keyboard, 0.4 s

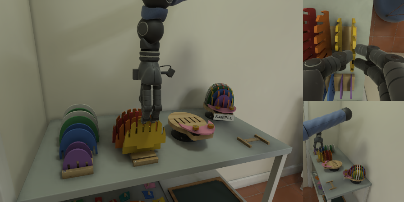R -2 239 551, 1 100 -3, 29 -3 -96, 0, tips 0 -11 176, 15 11 178, -15 11 178. Camera 1216, 2 32 95, 100 -5 0

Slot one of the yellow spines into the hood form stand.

> d37 r92 w36 i2 e17 j1
